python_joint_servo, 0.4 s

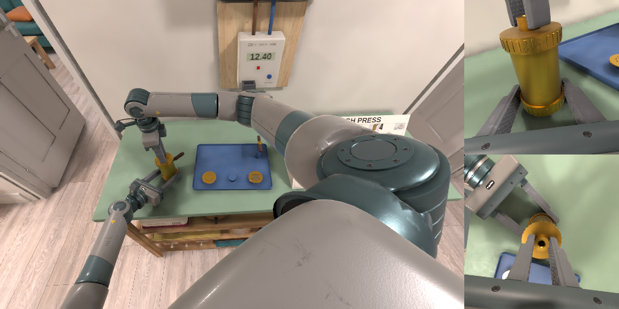R joints 59 31 -66 87 -117 94 -8, 649 -194 971, 0 0 -100, 85 -53 0, 25. L joints 30 1 -49 55 -79 30 -86, 650 -197 857, 33 -89 -31, -94 -34 0, 71. Torso joints 892. Base. Head -44 52. Camera 111 -54 1610, 44 -43 -79, -69 -72 0
right.servo_j([1.026, 0.536, -1.159, 1.526, -2.043, 1.647, -0.138])
right.gripper.move(0.025)
left.servo_j([0.528, 0.023, -0.858, 0.963, -1.370, 0.529, -1.507])
left.gripper.move(0.071)
torso.move(0.892)
base.move(0.000, 0.000, 0.000)
head.move(-0.767, 0.906)

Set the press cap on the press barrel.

right.servo_j([0.930, 0.487, -0.992, 1.522, -2.159, 1.751, 0.945])
right.gripper.move(0.000)
left.servo_j([0.528, 0.022, -0.859, 0.962, -1.371, 0.528, -1.507])
left.gripper.move(0.061)
